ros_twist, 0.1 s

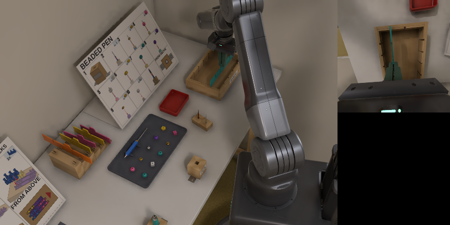R 279 -523 856, 0 2 -100, 95 -32 0, 2. Base. Camera 143 755 2069, 18 -62 -76, -98 -21 -6

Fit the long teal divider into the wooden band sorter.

twist: {linear: {x: -0.003, y: -0.001, z: -0.018}, angular: {x: 0.00, y: 0.00, z: 0.00}}
gripper: {position: 0.000}
cmd_vel: {linear: {x: 0.000, y: 0.000}, angular: {z: 0.00}}
